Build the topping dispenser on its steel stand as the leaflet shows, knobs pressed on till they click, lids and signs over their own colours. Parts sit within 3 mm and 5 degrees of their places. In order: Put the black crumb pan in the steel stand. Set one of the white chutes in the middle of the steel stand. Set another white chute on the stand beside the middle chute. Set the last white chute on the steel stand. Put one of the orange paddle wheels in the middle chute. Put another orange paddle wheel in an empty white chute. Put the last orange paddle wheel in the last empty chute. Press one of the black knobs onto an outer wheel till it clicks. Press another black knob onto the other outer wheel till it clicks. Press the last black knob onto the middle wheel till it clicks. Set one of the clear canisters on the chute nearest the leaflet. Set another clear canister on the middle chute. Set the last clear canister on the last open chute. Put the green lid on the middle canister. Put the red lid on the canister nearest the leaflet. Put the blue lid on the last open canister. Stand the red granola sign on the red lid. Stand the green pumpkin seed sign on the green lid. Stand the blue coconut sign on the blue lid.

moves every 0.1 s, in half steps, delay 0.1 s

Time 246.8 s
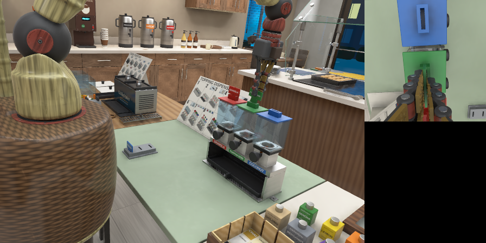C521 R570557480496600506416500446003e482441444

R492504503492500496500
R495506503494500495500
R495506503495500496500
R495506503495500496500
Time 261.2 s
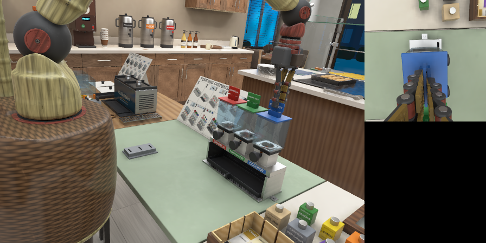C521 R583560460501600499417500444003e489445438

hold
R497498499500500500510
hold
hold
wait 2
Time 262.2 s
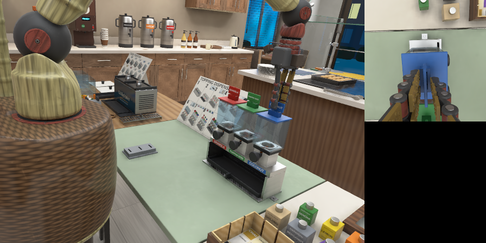C521 R583560460500600499417500444016e489445438

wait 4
R496494498
hold
hold
hold
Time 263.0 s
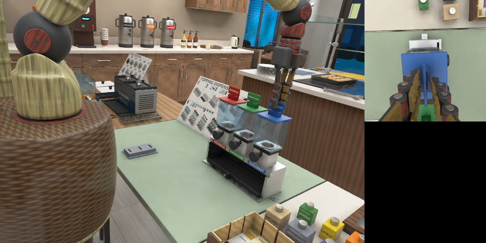C521 R583560460500600499417500444016e489445438

R496472501502498499540
R488448501502494499540
R459438494500472500540
R424450489498448501540
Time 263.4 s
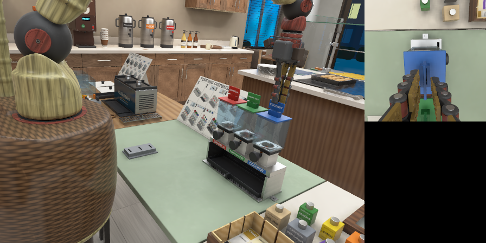C521 R582554460501600500419501441019e487442437

R398456485500428500540
R384458483501416502540
R378462482499410503540
R380462481499408503540
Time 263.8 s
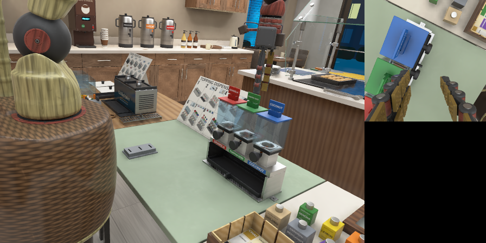C521 R561546457501600500459501409051e471430434

R381464482499408503540
R381464482499410503540
R389466484499418503540
R403468486499428503540
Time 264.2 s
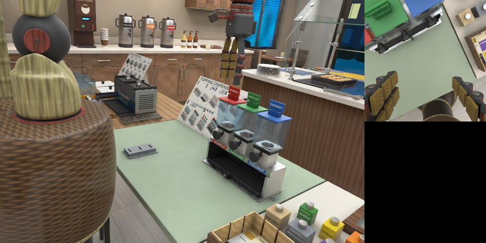C521 R541540454501600500514500401083e450419430

R427476489499446503540
R449484493499462503500
R475492495499480503500
R492496498
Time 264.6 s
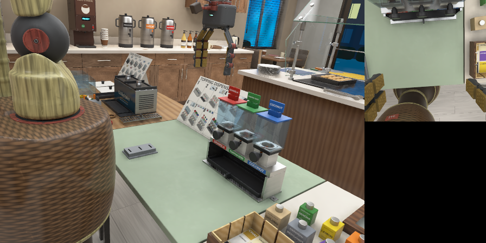C521 R525535452501600500552500415118e435415426

hold
hold
hold
hold
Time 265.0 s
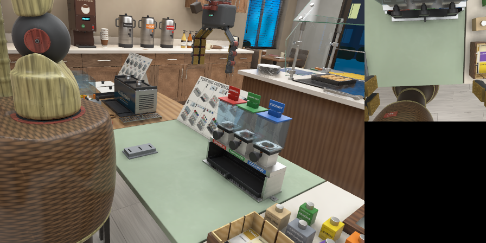C521 R524535452500600500555500417132e435414426

R496496498
hold
R498498497
hold
hold
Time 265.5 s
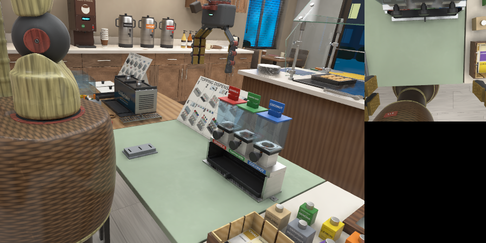C521 R524535451500600500555500416132e435414426

R497496499
hold
hold
hold
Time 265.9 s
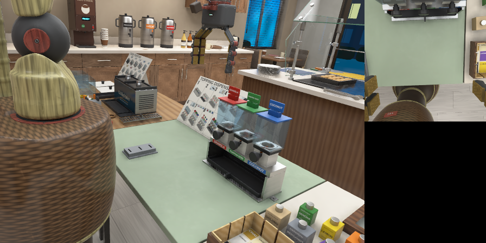C521 R524535451500600500555500416132e435414426

hold
hold
hold
hold
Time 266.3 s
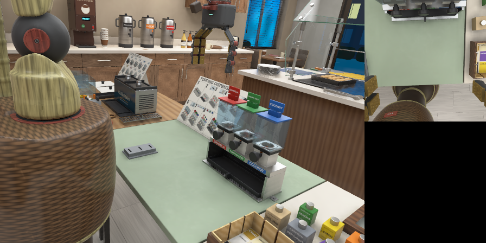C521 R524535451500600500555500416132e435414426

done
